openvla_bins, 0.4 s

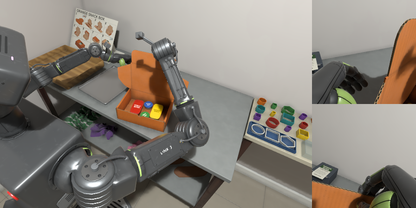R 18 -211 814, -22 32 92, 49 -78 39, 0, tips 16 43 121, 24 54 124, 5 56 124, -13 57 122, -27 64 109. L -119 -172 951, 54 81 23, -67 57 -47, 41, tips 10 -21 124, 21 -77 125, 4 -78 125, -13 -78 122, -27 -80 109. Base. Camera 1564, 6 -71 -70

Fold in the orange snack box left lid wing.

128 128 128 128 128 128 0 128 128 128 128 128 128 128 128 128 128 128 128 129 129 128 138 130 124 128 128 128 16 129 108 123 128 140 126 128 135 126 128 131 128 128 131 128 128 128 128
